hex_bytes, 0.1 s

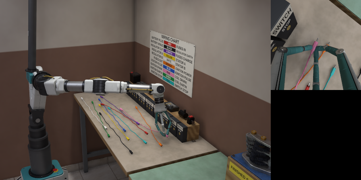R 187 942 1752, 16 93 -33, -90 0 -44, 5, tips 0 -18 198, 5 1 200, -2 2 199. Base. Camera 997, 0 34 94, 100 0 0

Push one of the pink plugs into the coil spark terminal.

7F77EE7C98777FD6D1E1A800800800800800800800800800800800800
